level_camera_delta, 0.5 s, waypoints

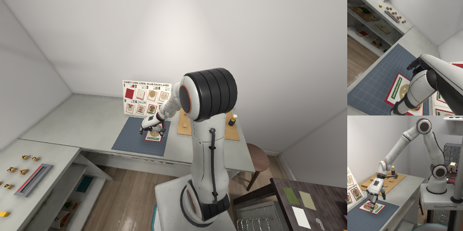R -157 708 482, 1 100 3, -99 1 14, 100, tips 22 -16 175, 22 149 176, 9 62 105, -14 57 94, -30 55 85. Base. Camera 1566, 0 72 69, 100 0 0

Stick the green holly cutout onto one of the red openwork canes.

R502494501500500500486t500509501i500483502m500500500r500500500l500500500 B500500500
